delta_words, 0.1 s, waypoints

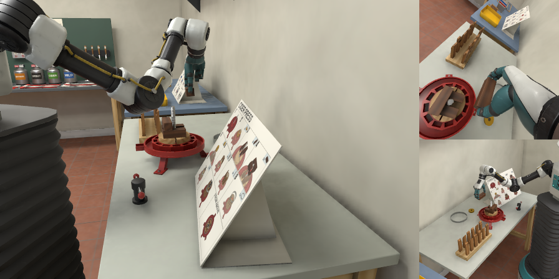R -77 191 1141, -5 99 -10, -13 10 99, 79, tips 15 0 124, 23 94 126, 6 94 126, -10 43 56, -22 42 51. Base. Camera 454, 0 33 94, 100 0 0

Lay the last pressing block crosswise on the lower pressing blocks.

R down 19 away 1 close 15t500517501i499494501m501491499r500500500l501499501 B501500500
